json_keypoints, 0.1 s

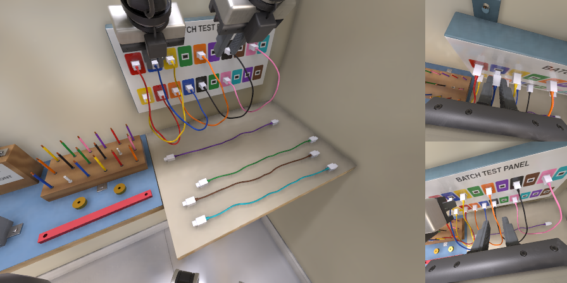R 488 40 291, 54 39 -75, 58 -82 -1, 26. L 488 203 255, 52 34 -79, 55 -84 0, 15. Base. Head 9 46. Camera 120 12 396, 69 11 -71, 15 -99 0
{"right": {"points": [424.0, -6.1, 380.7, 475.1, 58.9, 290.8, 501.6, 21.7, 290.5]}, "left": {"points": [426.6, 162.6, 349.1, 497.9, 188.9, 254.6, 478.9, 217.9, 254.7]}, "base": [0.0, 0.0, 0.000], "head": [0.153, 0.796]}

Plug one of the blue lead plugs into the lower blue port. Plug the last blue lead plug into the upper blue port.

{"right": {"points": [423.8, -6.0, 380.8, 475.0, 59.0, 290.9, 501.4, 21.7, 290.7]}, "left": {"points": [435.8, 168.1, 349.1, 503.1, 200.5, 254.7, 492.2, 217.2, 254.7]}, "base": [-0.1, 0.0, 0.000], "head": [0.151, 0.793]}
